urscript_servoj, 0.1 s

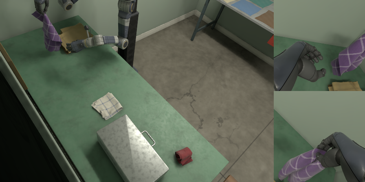R joints 2 68 -22 89 21 -107 15, 579 -73 1202, 13 4 -99, 96 25 13, 0, tips 15 49 120, 21 57 125, 4 56 124, -13 52 122, -28 54 109. L joints 27 18 -12 103 57 -77 23, 519 123 1042, 7 -86 -51, -100 -9 0, 25, tips 14 -27 124, 21 -67 125, 4 -67 125, -13 -67 122, -28 -69 110. Torso joints 636. Base. Camera 938 1236 2041, -44 -40 -80, -77 63 10
servoj([0.0284, 1.1948, -0.3756, 1.5516, 0.3632, -1.8682, 0.2662]) # right
rq_move(255) # right
set_thumb([0.015, 0.049, 0.120]) # right
set_index([0.021, 0.057, 0.125]) # right
set_middle([0.004, 0.056, 0.124]) # right
set_ring([-0.013, 0.052, 0.122]) # right
set_little([-0.028, 0.054, 0.109]) # right
servoj([0.4646, 0.3132, -0.2014, 1.7944, 0.9862, -1.3457, 0.3940]) # left
rq_move(188) # left
set_thumb([0.014, -0.027, 0.124]) # left
set_index([0.021, -0.067, 0.125]) # left
set_middle([0.004, -0.067, 0.125]) # left
set_ring([-0.013, -0.067, 0.122]) # left
set_little([-0.028, -0.069, 0.110]) # left
set_torso([0.636])
set_base([0.000, 0.000, 0.0000])

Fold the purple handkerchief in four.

servoj([0.0192, 1.1992, -0.3814, 1.5449, 0.3576, -1.8668, 0.2721]) # right
set_thumb([0.019, 0.065, 0.112]) # right
set_index([0.020, 0.043, 0.119]) # right
set_middle([0.004, 0.050, 0.121]) # right
set_ring([-0.013, 0.053, 0.122]) # right
servoj([0.4713, 0.3141, -0.1964, 1.7890, 0.9955, -1.3508, 0.3856]) # left
set_thumb([0.015, -0.027, 0.124]) # left
set_index([0.021, -0.066, 0.125]) # left
set_middle([0.004, -0.066, 0.125]) # left
set_base([0.000, 0.034, 0.0016])
